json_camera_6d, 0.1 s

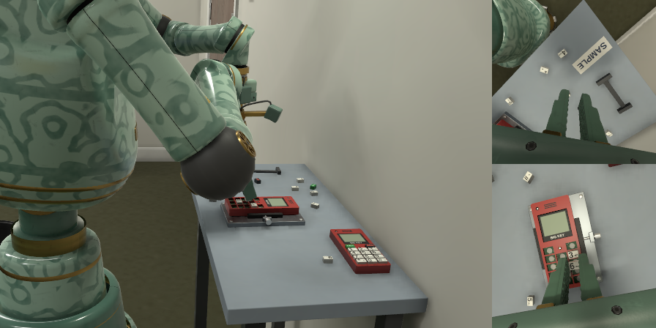R 5 50 1003, 27 89 36, 19 32 -93, 14. L -36 -65 1203, -6 95 30, 70 -17 69, 15. Base. Camera 1196, 6 -95 -31
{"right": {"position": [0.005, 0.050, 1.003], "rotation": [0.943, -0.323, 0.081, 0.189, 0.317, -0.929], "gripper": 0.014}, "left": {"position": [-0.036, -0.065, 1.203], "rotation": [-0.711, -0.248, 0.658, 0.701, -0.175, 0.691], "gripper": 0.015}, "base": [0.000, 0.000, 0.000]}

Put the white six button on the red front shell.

{"right": {"position": [0.005, 0.051, 1.003], "rotation": [0.943, -0.323, 0.082, 0.190, 0.317, -0.929], "gripper": 0.008}, "left": {"position": [-0.036, -0.065, 1.203], "rotation": [-0.711, -0.248, 0.658, 0.701, -0.175, 0.691], "gripper": 0.015}, "base": [0.000, 0.000, 0.000]}
